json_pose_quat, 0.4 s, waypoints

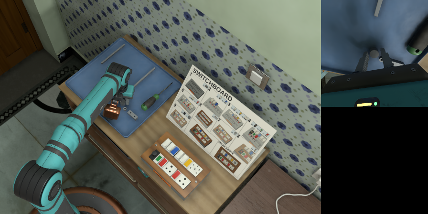R 605 120 25, 0 0 -100, 41 -91 0, 36. Camera 33 -493 1500, 39 27 -88, 58 -82 0
{"arm": {"position": [0.605, 0.120, 0.025], "rotation": [0.000, 0.977, 0.212, -0.001], "gripper": 0.036}}

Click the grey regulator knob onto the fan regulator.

{"arm": {"position": [0.604, 0.121, 0.039], "gripper": 0.000}}
